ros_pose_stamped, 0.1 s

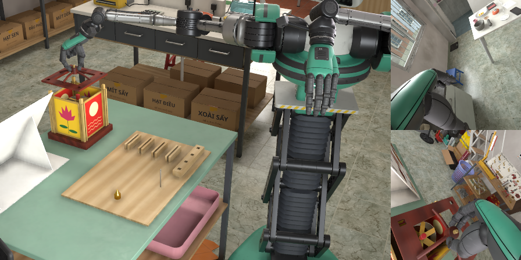R -63 -900 272, 1 0 -100, 21 -98 0, 18, tips 15 27 124, 24 60 124, 6 60 125, -10 42 56, -22 42 51. L 488 -93 483, 0 0 -100, -100 0 0, 96, tips 15 12 123, 21 -106 124, 4 -106 125, -13 -107 122, -28 -104 102. Base. Camera 1679 -266 1056, -86 -8 -50, -11 99 3
right_pose: {position: {x: -0.0633, y: -0.8998, z: 0.2722}, orientation: {x: 0.995, y: 0.104, z: 0.003, w: 0.000}}
right_gripper: {position: 0.0177}
right_thumb: {thumb_x: 0.0154, thumb_y: 0.0272, thumb_z: 0.1240}
right_index: {index_x: 0.0239, index_y: 0.0596, index_z: 0.1243}
right_middle: {middle_x: 0.0058, middle_y: 0.0602, middle_z: 0.1249}
right_ring: {ring_x: -0.0104, ring_y: 0.0419, ring_z: 0.0560}
right_little: {little_x: -0.0220, little_y: 0.0418, little_z: 0.0509}
left_pose: {position: {x: 0.4884, y: -0.0925, z: 0.4826}, orientation: {x: 0.707, y: -0.707, z: -0.001, w: 0.002}}
left_gripper: {position: 0.0960}
left_thumb: {thumb_x: 0.0150, thumb_y: 0.0120, thumb_z: 0.1231}
left_index: {index_x: 0.0211, index_y: -0.1057, index_z: 0.1242}
left_middle: {middle_x: 0.0039, middle_y: -0.1062, middle_z: 0.1253}
left_ring: {ring_x: -0.0126, ring_y: -0.1069, ring_z: 0.1215}
left_little: {little_x: -0.0282, little_y: -0.1044, little_z: 0.1022}
base: {forward: 0.0000, left: 0.0000, turn_left: 0.000}

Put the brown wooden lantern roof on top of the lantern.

right_pose: {position: {x: -0.0628, y: -0.9000, z: 0.2620}, orientation: {x: 0.995, y: 0.103, z: 0.000, w: 0.003}}
right_gripper: {position: 0.0031}
right_thumb: {thumb_x: 0.0164, thumb_y: 0.0463, thumb_z: 0.1181}
right_index: {index_x: 0.0224, index_y: 0.0525, index_z: 0.1217}
right_middle: {middle_x: 0.0058, middle_y: 0.0499, middle_z: 0.1200}
right_ring: {ring_x: -0.0107, ring_y: 0.0421, ring_z: 0.0558}
right_little: {little_x: -0.0212, little_y: 0.0410, little_z: 0.0515}
left_pose: {position: {x: 0.4884, y: -0.0917, z: 0.4826}, orientation: {x: 0.707, y: -0.707, z: -0.001, w: 0.002}}
base: {forward: -0.0001, left: 0.0000, turn_left: 0.000}
